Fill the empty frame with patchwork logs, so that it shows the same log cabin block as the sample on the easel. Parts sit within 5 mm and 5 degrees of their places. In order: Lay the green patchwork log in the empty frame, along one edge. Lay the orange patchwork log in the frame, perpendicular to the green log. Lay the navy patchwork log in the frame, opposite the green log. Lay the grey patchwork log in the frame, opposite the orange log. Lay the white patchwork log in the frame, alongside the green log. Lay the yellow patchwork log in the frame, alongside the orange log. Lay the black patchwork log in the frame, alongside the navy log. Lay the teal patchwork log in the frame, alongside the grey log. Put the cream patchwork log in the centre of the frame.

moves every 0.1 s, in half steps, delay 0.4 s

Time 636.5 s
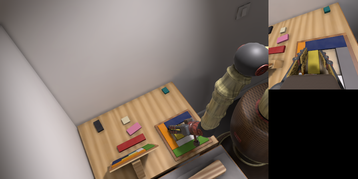C552 R520806401456577545587526541051e579652379

R507488471496500508500
R489494483
R481498492
R483498496
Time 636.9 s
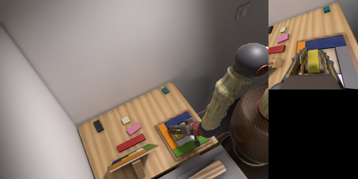C552 R521806399455577545587527541051e580651378

R490498498
R494496499
hold
hold
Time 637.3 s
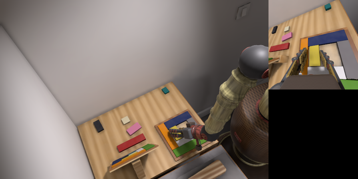C552 R520805394452576544586531541051e581651376

hold
R501492502
R503486503
R503478503
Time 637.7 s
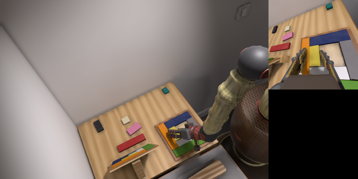C552 R518805394452576544586531541051e580652376

R498476504500500500504
R482482512503496497500
R459490523508494494500
R436492535512492490500
